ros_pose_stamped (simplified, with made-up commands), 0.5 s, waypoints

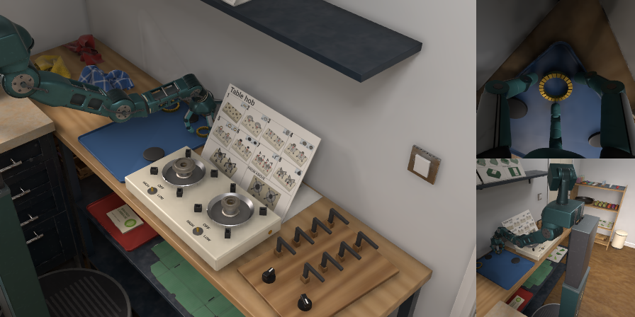R 680 -67 22, 0 0 -100, -94 -34 0, 69, tips 0 -42 153, 38 22 153, -37 22 153. Base. Camera -404 -1516 1343, 51 59 -63, 76 -66 0
pose: {position: {x: 0.6804, y: -0.0671, z: 0.0218}, orientation: {x: 0.819, y: -0.573, z: 0.000, w: 0.000}}
gripper: {position: 0.0690}
thumb: {thumb_x: 0.0000, thumb_y: -0.0421, thumb_z: 0.1529}
index: {index_x: 0.0375, index_y: 0.0217, index_z: 0.1527}
middle: {middle_x: -0.0372, middle_y: 0.0215, middle_z: 0.1527}
base: {forward: 0.0000, left: 0.0000, turn_left: 0.000}

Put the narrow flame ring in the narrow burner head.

pose: {position: {x: 0.6805, y: -0.0671, z: 0.0177}, orientation: {x: 0.819, y: -0.573, z: 0.001, w: -0.001}}
gripper: {position: 0.0415}
thumb: {thumb_x: 0.0000, thumb_y: -0.0307, thumb_z: 0.1529}
index: {index_x: 0.0289, index_y: 0.0166, index_z: 0.1527}
middle: {middle_x: -0.0298, middle_y: 0.0171, middle_z: 0.1527}
base: {forward: 0.0001, left: 0.0000, turn_left: 0.000}
